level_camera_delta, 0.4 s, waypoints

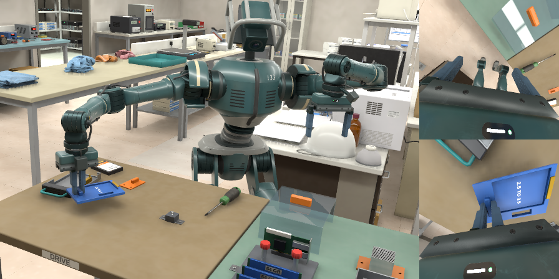R -353 573 1214, 1 100 0, 82 -1 57, 11. L 385 381 1315, 0 100 0, -98 0 -21, 110. Base. Camera 640, 2 31 95, 100 -6 0

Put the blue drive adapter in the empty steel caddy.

R435496607497443492489 L500500500
